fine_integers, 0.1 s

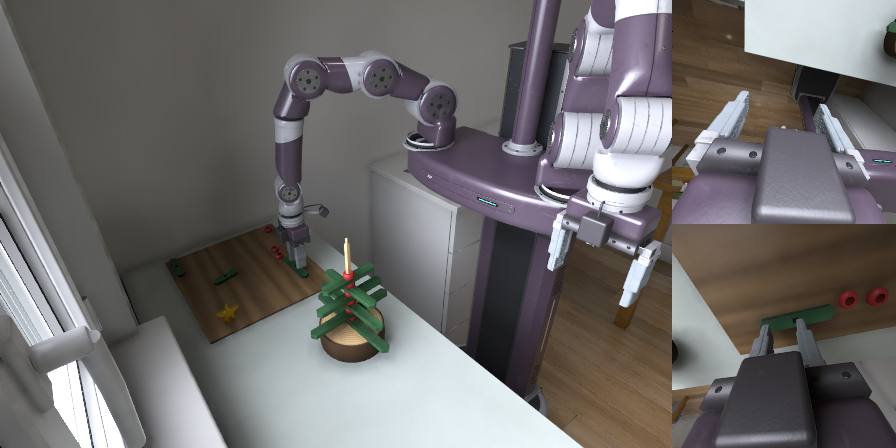R 405 -333 830, 0 0 -100, -8 -100 0, 35. L 282 346 1120, 0 0 -100, 0 -100 0, 94. Base. Camera 842 544 1529, -47 -71 -52, -81 58 -6
40546,-33288,83003,-31380,1209,-51,3537,28196,34628,112045,-31387,-6,-16,9400,0,0,0

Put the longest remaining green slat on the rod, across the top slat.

40481,-32887,83013,-31190,3668,-36,3537,28190,34622,112049,-31388,-6,-19,9400,5,20,-1
